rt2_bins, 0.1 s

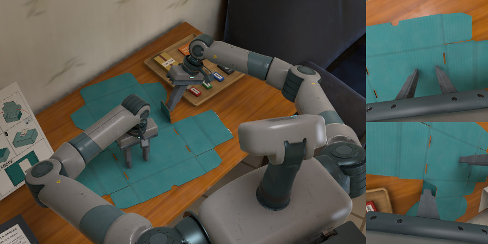R 716 -138 60, 0 42 -91, 0 91 42, 0. L 592 52 15, 0 0 -100, 0 100 0, 50. Base. Camera -324 468 1420, 54 -34 -77, -49 -87 5

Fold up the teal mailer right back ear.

0 128 137 123 119 128 128 255 128 128 128 128 128 128 155 128 128 128
